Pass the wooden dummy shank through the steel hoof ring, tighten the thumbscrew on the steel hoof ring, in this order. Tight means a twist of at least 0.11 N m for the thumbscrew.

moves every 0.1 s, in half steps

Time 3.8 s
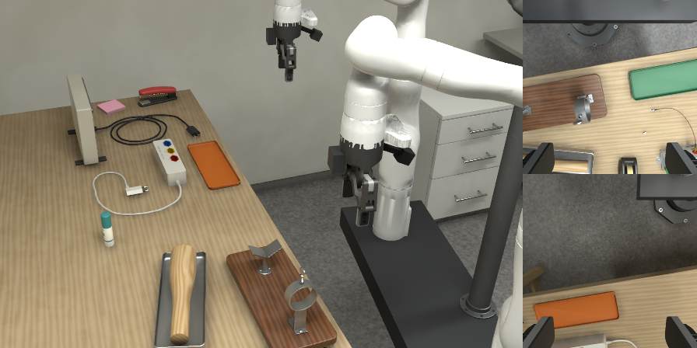C533 R520690669500600500516500401085e587615628 L545680493500600500516500401085e615614462

hold
R496502490
R490506477
R479512455500496500500
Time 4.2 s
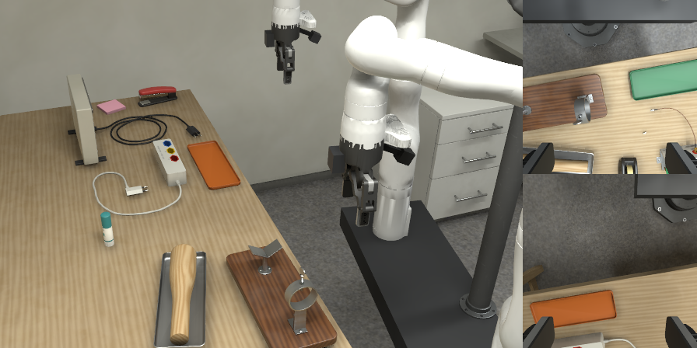C533 R519691667500600500516500401085e587615628 L545680493500600500516500401085e615614462

R467518434500492500500
R458524414500484500500
R453528400500474498500
R448530393502468498500
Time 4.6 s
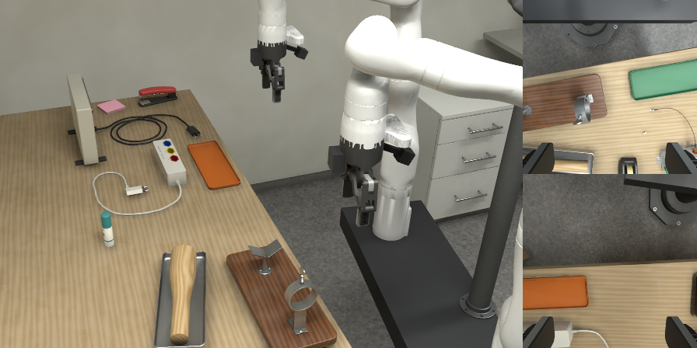C533 R509697646501600500532500405085e585615627 L545680493500600500516500401085e615614462

R448530391502464500500
R450528393500462500500
R450528393500462498500
R448530391500462500500
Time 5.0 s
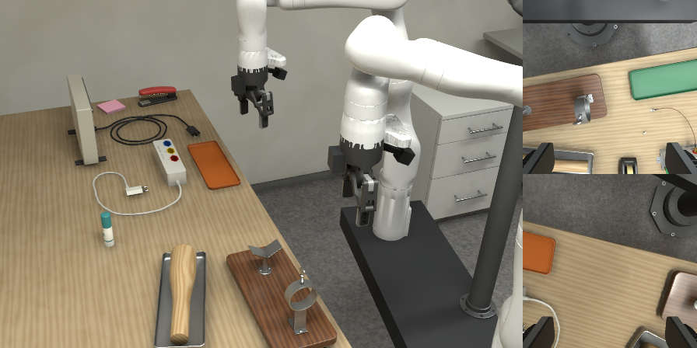C533 R497703621502600502558500418085e575616625 L545680493500600500516500401085e615614462

R448530391500462500500
R448528393500464500500
R448530393500464500500
R448530393500462500500
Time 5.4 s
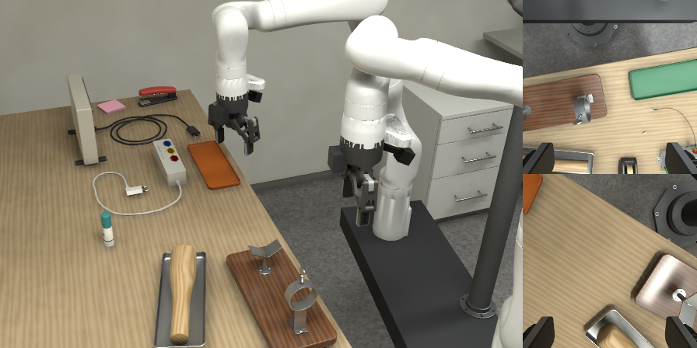C533 R485710597502600503579500438085e560620620 L545680493500600500516500401085e616614462

R448530393500462500500
R448530393502464500500
R450532393502464500500e425546451
R450540393500462500500
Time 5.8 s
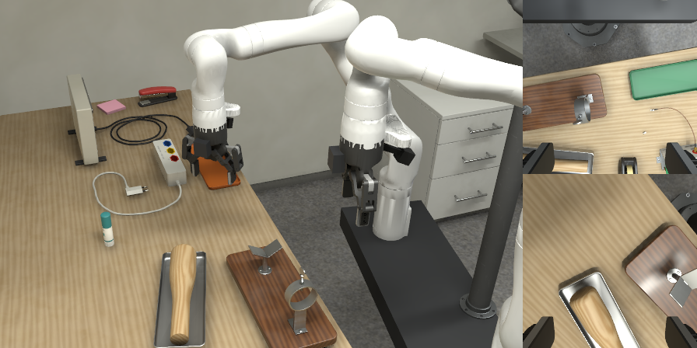C533 R474717573502600504593499464085e542630609 L545680493500600500516500401085e616614462

R449544399500462502500
R451554400500462502500
R452562404500464502500
R458576414502468500500
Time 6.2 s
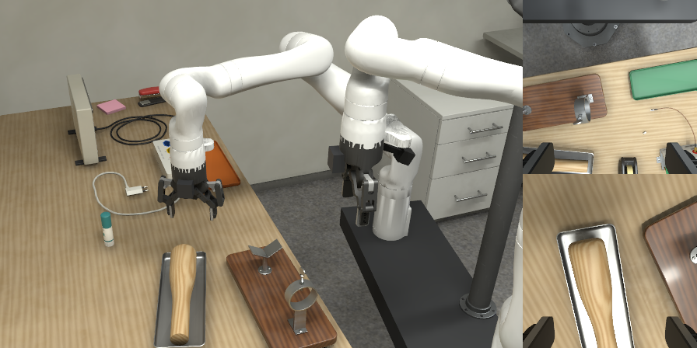C533 R463730551501600506600499492085e527645594 L545680493500600500516500401085e616614462

R463588423500472502500
R470596442500480502500
R480592465500488502500
R487574482
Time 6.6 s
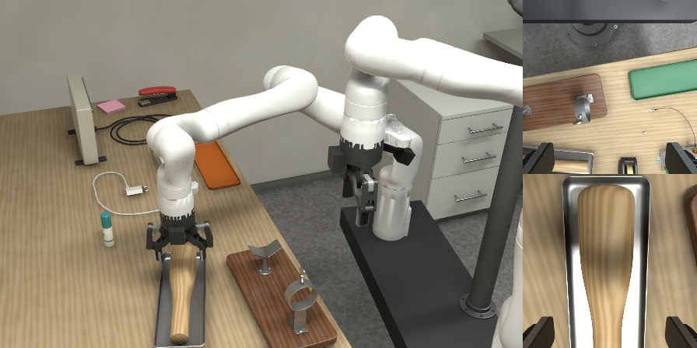C533 R458750539501600507600499506085e519660583 L545680493500600500516500401085e616614462

R493552495
R496526501e493500509
R498510502
hold
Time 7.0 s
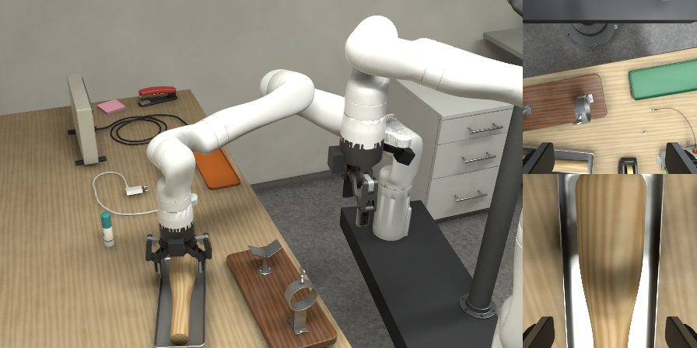C533 R457755539500600507600500505085e517662583 L545680493500600500516500401085e616614462

hold
R500514502
R500530502
R501548504
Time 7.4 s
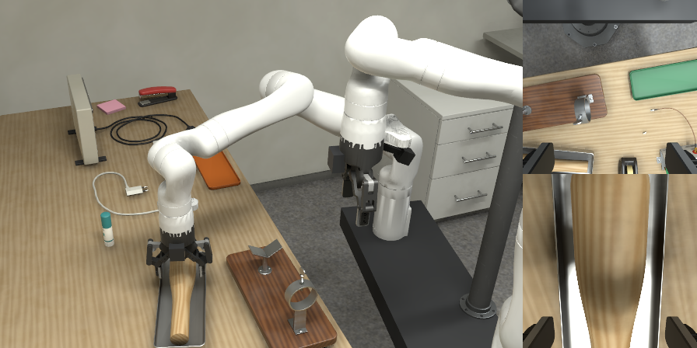C533 R457760539500600507600500505085e516663583 L545680493500600500516500401085e615614462

R501552504498500500460
R501544504498500500460
R501530504500500500460
R500512502
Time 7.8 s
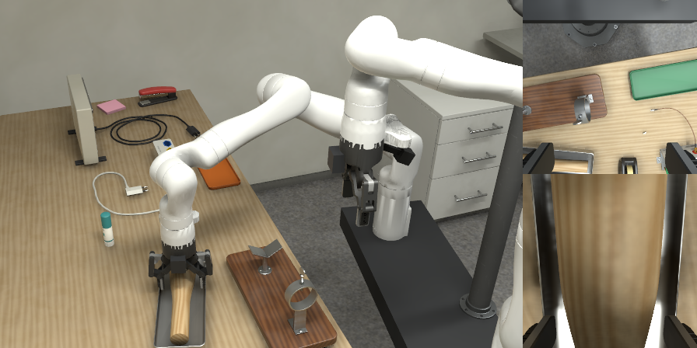C533 R457768540500600506600500505078e515665583 L545680493500600500516500401085e615614462

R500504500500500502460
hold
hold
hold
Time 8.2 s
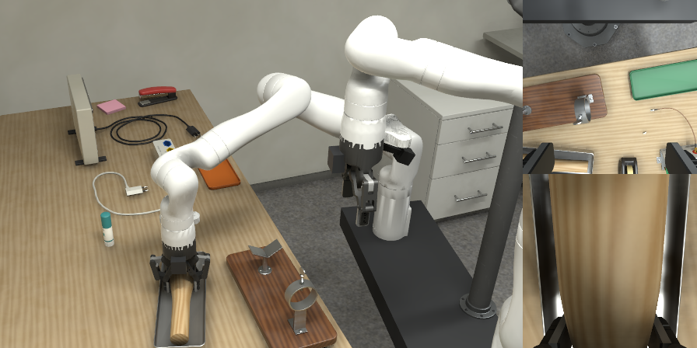C533 R457769540499600506600500505056e515665583 L545680493500600500516500401085e615614462

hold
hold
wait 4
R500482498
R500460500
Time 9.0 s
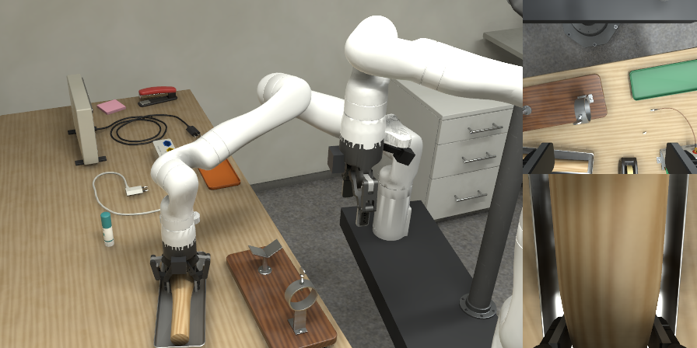C533 R458768540500600506600500505056e515664583 L545680493500600500516500401085e615614462

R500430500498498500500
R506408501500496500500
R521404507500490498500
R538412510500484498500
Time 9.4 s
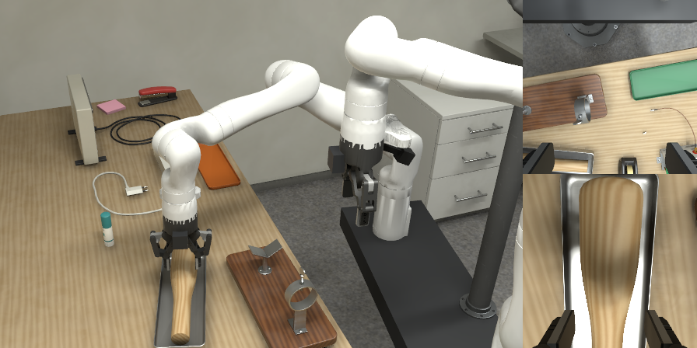C533 R458752540498600505600501508057e520656586 L545680493500600500516500401085e615614462

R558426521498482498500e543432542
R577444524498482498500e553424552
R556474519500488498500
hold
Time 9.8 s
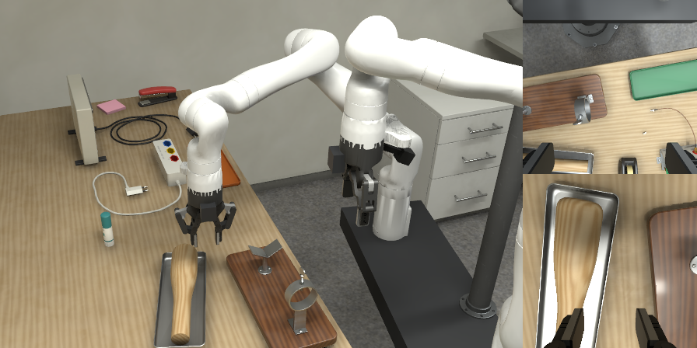C533 R473737544498600503598501522043e531642594 L545680493500600500516500401085e615614462

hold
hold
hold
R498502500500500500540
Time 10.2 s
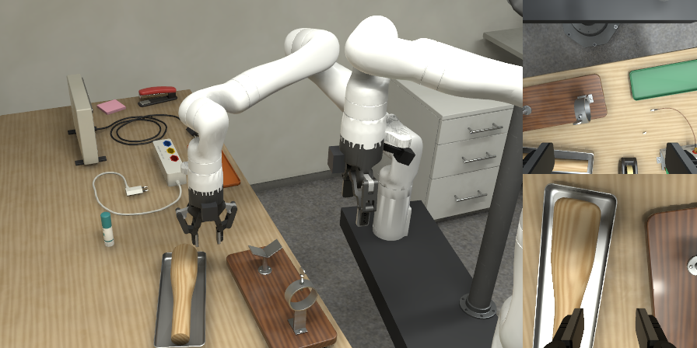C533 R473737544499600503598500522043e530642594 L545680493500600500516500401085e616614462

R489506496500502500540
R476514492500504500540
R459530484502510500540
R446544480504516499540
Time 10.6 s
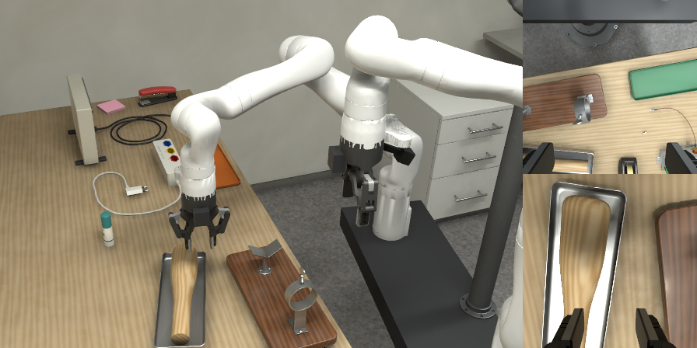C533 R467740543499600504598500518043e526647591 L545680493500600500516500401085e616614462

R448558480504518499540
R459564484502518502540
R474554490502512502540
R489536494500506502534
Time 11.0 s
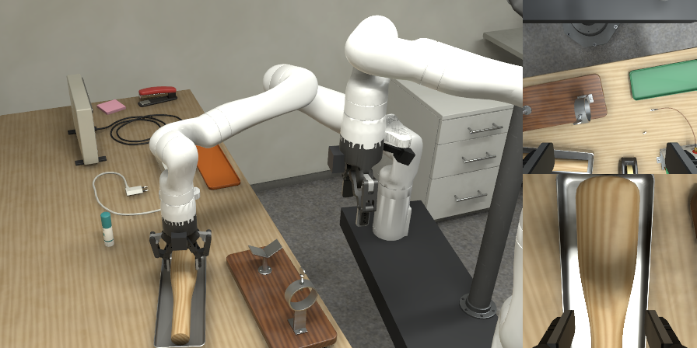C533 R458753539500600507600499506064e518661583 L545680493500600500516500401085e616614462

R497516496
hold
hold
hold
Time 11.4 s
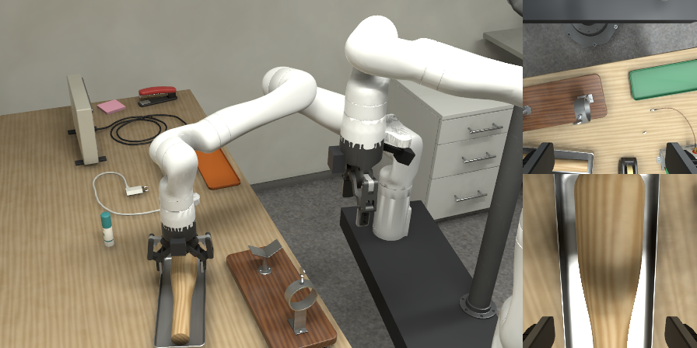C533 R458755539499600506600500505085e518661583 L545680493500600500516500401085e616614462

R500500500
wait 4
R500502500
hold
hold
R500500502
hold
R500502500
R500514500
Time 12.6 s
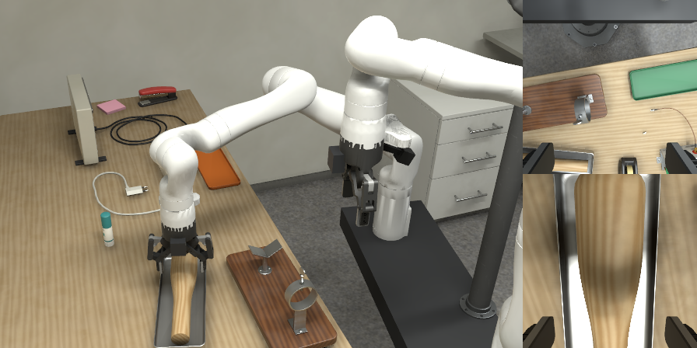C533 R458755539499600506600500505085e518661583 L545680493500600500516500401085e615614462

R500530502
R501546504
R499552504500500500460
R500546502500500500460
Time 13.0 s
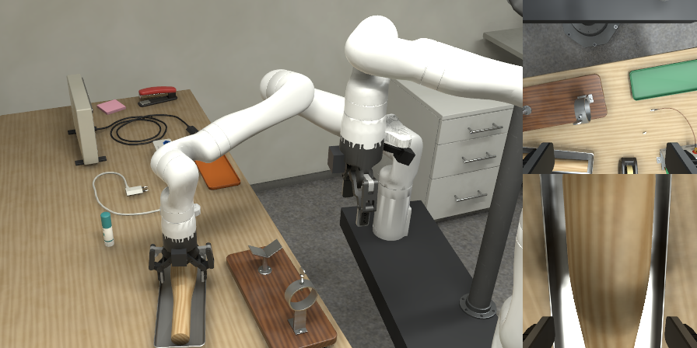C533 R458764540500600506600500505085e516663583 L545680493500600500516500401085e616614462

R500530502500500500460
R500512500
R500506502500500500469
hold
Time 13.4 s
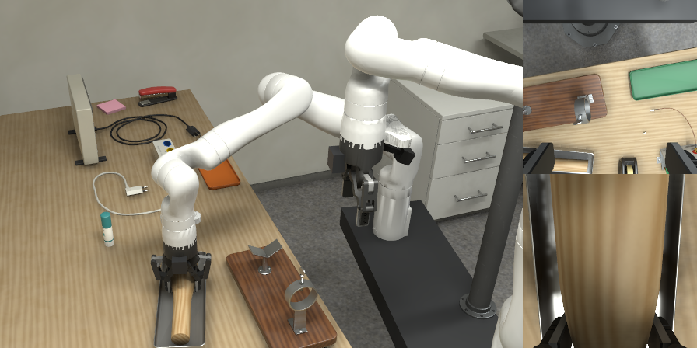C533 R458769540500600506600500505056e516664583 L545680493500600500516500401085e616614462

hold
hold
hold
R500486502
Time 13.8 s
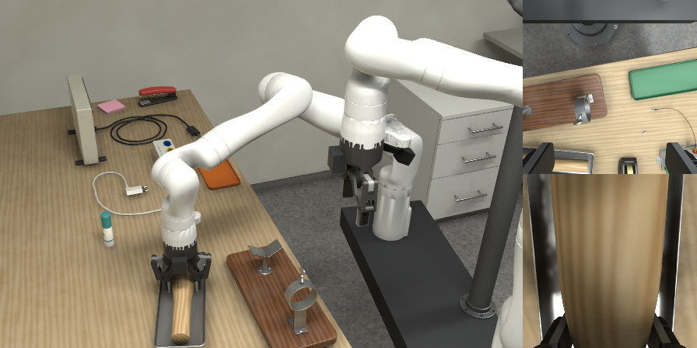C533 R458768540500600506600500505055e516664583 L545680493500600500516500401085e616614462

R500466502e501492508
R498430498500498500500
R504402497500496500500
R519396503498490500500
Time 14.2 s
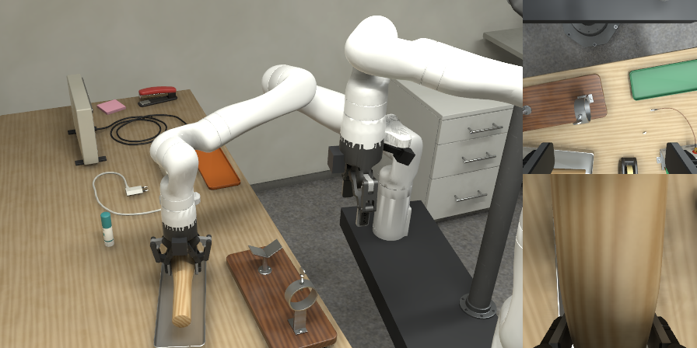C533 R459753540500600506600500507055e518660584 L545680493500600500516500401085e616614462

R536404510498484500500
R558420519498482500500
R577438524498482498500
R590466528498482498500e559426553
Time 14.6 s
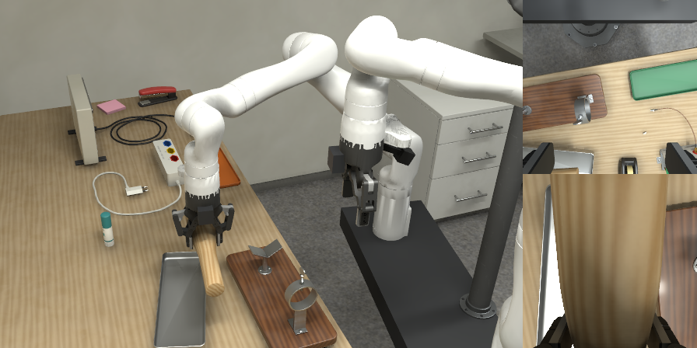C533 R473737545499600504598500522055e529644592 L545680493500600500516500401085e615614462

R594484529498482498500
R600496530498482498500
R600496530498484500500
R596504529500490498500
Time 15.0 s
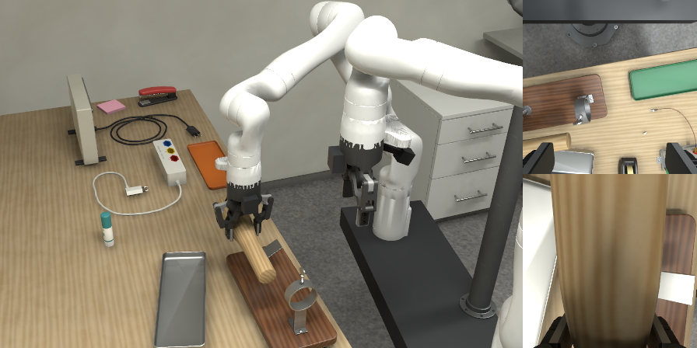C533 R496737551499600502594500534055e544630603 L545680493500600500516500401085e615614462

R585512527
R558518519
R530520509
R511514504
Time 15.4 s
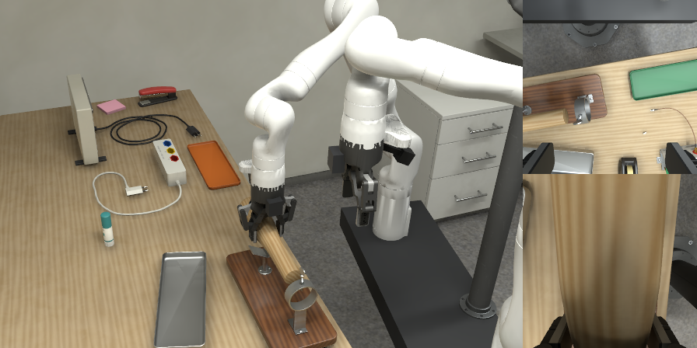C533 R507742555500600502594499534055e552625606 L545680493500600500516500401085e615614462

hold
hold
hold
hold
R502506488
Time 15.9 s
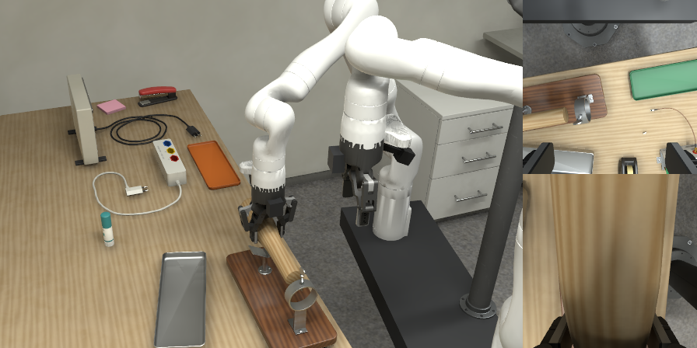C533 R507742555500600502594499534055e552625606 L545680493500600500516500401085e616614462

R504514477
R507516470
R508514472e488508488
R510512474
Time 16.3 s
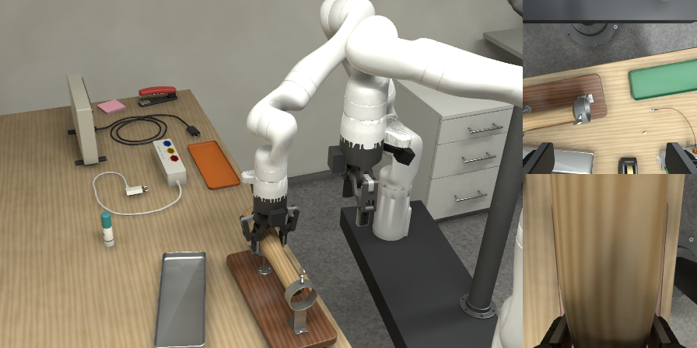C533 R508746549500600502594499534055e549627603 L545680493500600500516500401085e615614462

R510508474
R511502470
R511500470500498500500
R514498463
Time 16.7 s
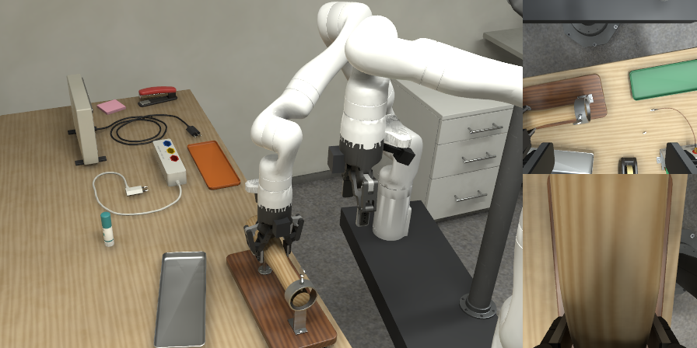C533 R511747543500600502594499535055e548629599 L545680493500600500516500401085e615614462

R514500461498500500500
R515500465
R510500474
R507500481498500500500
